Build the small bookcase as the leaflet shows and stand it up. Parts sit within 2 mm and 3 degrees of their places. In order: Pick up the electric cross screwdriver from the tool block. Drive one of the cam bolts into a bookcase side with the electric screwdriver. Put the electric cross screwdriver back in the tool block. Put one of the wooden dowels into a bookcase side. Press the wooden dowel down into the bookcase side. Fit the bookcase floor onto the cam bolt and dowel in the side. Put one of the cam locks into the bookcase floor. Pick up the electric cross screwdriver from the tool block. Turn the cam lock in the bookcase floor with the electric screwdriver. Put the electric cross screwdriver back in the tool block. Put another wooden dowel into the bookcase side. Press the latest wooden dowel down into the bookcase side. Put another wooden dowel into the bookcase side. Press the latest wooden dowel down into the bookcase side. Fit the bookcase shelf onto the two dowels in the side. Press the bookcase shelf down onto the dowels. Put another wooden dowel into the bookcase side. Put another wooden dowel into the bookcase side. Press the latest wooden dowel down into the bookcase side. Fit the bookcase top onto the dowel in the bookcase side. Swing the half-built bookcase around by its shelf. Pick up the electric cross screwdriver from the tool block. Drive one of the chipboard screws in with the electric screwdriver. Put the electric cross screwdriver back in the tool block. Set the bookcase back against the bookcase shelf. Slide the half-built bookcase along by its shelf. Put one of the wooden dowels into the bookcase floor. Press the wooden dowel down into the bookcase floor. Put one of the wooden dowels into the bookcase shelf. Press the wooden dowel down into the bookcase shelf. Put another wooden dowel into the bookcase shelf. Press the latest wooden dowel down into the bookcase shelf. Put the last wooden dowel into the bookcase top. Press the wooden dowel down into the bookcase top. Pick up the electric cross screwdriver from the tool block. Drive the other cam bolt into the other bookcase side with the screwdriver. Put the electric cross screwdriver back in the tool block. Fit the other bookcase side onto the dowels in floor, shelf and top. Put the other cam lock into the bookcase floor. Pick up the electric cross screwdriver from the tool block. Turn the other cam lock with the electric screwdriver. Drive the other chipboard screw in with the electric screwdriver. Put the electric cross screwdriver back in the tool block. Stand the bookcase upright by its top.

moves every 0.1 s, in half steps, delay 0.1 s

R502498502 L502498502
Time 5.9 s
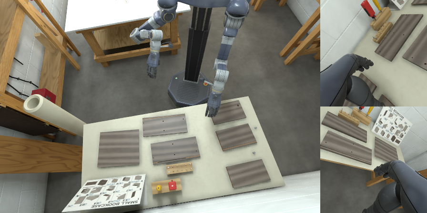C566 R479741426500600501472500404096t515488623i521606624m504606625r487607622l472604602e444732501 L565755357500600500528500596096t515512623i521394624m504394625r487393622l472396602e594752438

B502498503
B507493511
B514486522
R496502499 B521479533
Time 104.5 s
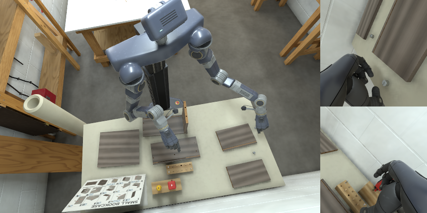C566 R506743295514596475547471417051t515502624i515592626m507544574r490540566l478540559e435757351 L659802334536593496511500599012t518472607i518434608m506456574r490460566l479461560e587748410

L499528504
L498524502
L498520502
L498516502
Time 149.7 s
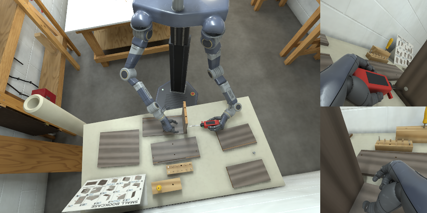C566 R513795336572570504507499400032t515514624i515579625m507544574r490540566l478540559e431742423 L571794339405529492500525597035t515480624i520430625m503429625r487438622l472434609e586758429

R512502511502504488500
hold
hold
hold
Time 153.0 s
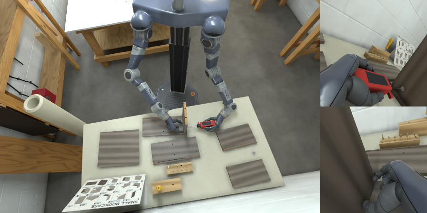C566 R520797337576565502503500400032t515515624i515581625m507544574r490540566l478540559e435743422 L564795338405529489496525597035t515480624i520430625m503430625r487438621l472434609e581759432

R516498512i503497500
Lr503504498
Ri503497500
hold
R514498512t505497501 Lt503452479r502506498
R508498511i503496501 L489500506
R502498512 L495498505
R499498510t505497500 L500498502498500500500r503504499
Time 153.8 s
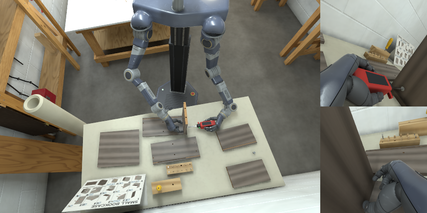C566 R520798337576565503503500400033t516514625i516580626m507544574r490540566l478540559e435744423 L564795339405528490497525597035t515480624i520430625m503430625r487439621l472434609e582759431

R497496508i501497500 L506496501500496500500
Rt502499500 L514496500
Ri498501499 L520496501
Rt497501500 L522498501
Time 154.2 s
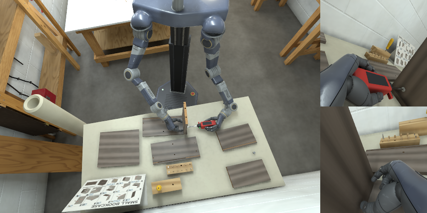C566 R520797338576565503504500400033t519512625i518577626m507544574r490540566l478540559e435744423 L566795338405528488496525597035t514480624i520430625m503430625r487438622l472434609e582759431

Rt496502500i498502500 L519498504
Ri499502500 L510496503
R498498502
hold
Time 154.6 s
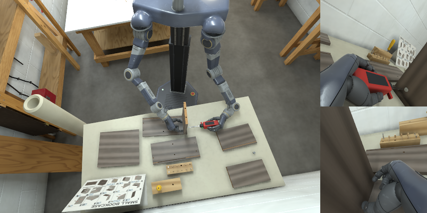C566 R520797338576565503504500400033t516514625i515579625m507544574r490540566l478540559e435744423 L570795338405528488495525597035t514480624i520430625m503430625r487438622l472434609e584759430

hold
R492494503 L518474502499500496500
R486488502 L532452498501500494500
R482482502e482492500 L518442483504498483500e506502513
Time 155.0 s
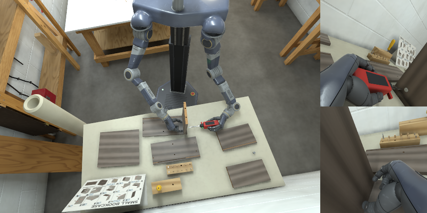C566 R519797338576565503504500400033t516514625i515579625m507544574r490540566l478540559e434744424 L573792338405530488496525597035t514480624i520430625m503430625r487438622l472434609e584758431

R478480503e480490501 L490444469508494471500e496504517
R470474500e476490505 L474446459512490466500
R464468503 L474448453512490466500
R467462512497504508500e463484511 L474450445510490466500
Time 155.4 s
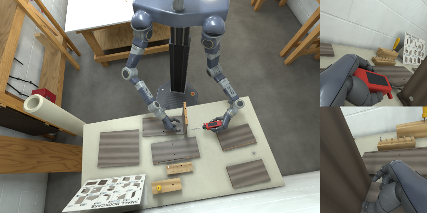C566 R513792338576565503504500400033t516514625i515579625m507544574r490540566l478540559e428742425 L571782330414550487496519598035t514480624i520430625m503430625r487438622l472434609e584759433

R473458524496506517500e466490521 L477450436509490464500
R476452529495508523500 L481454434510490466500
R472448532494510527500 L484456438508490471500
R468442533494512529500 L478458442508492471500
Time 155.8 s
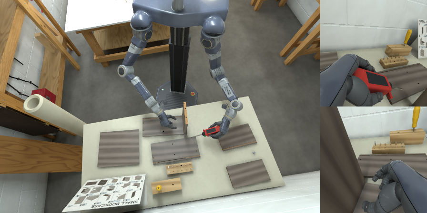C566 R507783342567574497499497400033t516514625i515579625m507544574r490540566l478540559e423743433 L567773316431571486493513599035t514480624i520430625m503430625r487438622l472434609e591755423

R464440535494514531500 L472454445510490468500
R460438536492514531500e494504519 L467452450510490466500
R461438538492512533500e489496506 L464452454510490466500
R463438539492512533500e489490493 L463452463510490466500
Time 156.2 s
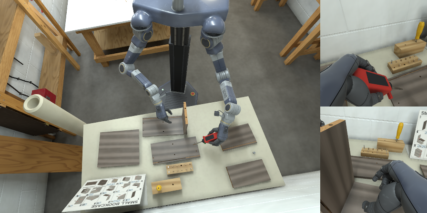C566 R498770349547587487490490401033t516514625i515579625m507544574r490540566l478540559e422745438 L562764304451586488489508599035t514480624i520430625m503430625r487438622l472434609e596747408

R463438539492512533500 L464454473511490464500
R465438539494512533500 L468454484511488464500
R465440539494512533500 L466454490510488466500
R465442539494512533500 L468454488510490466500
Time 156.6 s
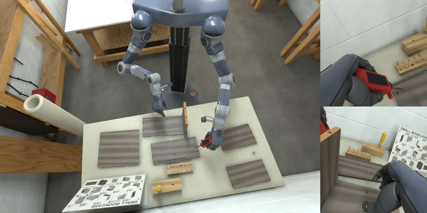C566 R489757356523595478483482403033t516514625i515579625m507544574r490540566l478540559e420742435 L555755298476597492483504598035t514480624i520430625m503430625r487438622l472434609e595736392

R467442539494512533500e496468452 L467454482512492466500
R470448534494510531500 L468456472512492466500
R475460527496508527500 L469456462509490464500
R486476518498506516500 L473460463508492469500
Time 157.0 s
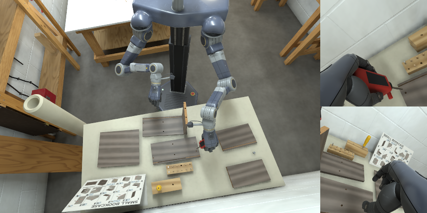C566 R481745363499596472480472406033t516514625i515579625m507544574r490540566l478540559e420736426 L549746293502600500476501597035t514480624i520430625m503430625r487438622l472434609e585721376

R495490509 L478466471507494475500
L488478483504496485500
R501498504 L496488497501498494500
hold
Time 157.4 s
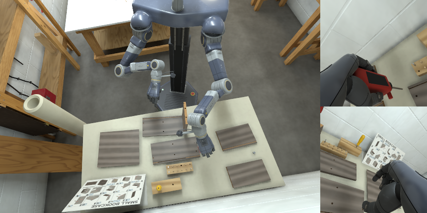C566 R480743365494596471479471407033t516514625i515579625m507544574r490540566l478540559e420736425 L545741287518598505472500596035t514480624i520430625m503430625r487438622l472434609e576712370

hold
hold
hold
hold
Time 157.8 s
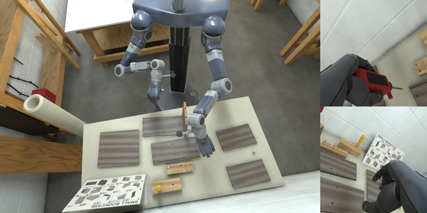C566 R480743365494596472479471407033t516514625i515579625m507544574r490540566l478540559e420736425 L546741287518598505472501596035t514480624i520430625m503430625r487438622l472434609e576712371

R500502500
hold
hold
hold
B503500499
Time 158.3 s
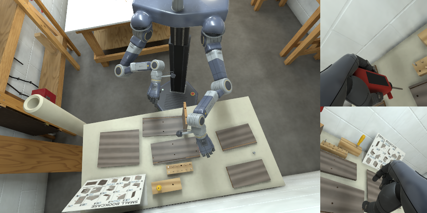C566 R480744364494596472479471407033t516514625i515579625m507544574r490540566l478540559e420736425 L546741287518598505472501596035t514480624i520430625m503430625r487438622l472434609e576712371

B510499496
B520497491
B530496487
R495502495502500500500 B538495483
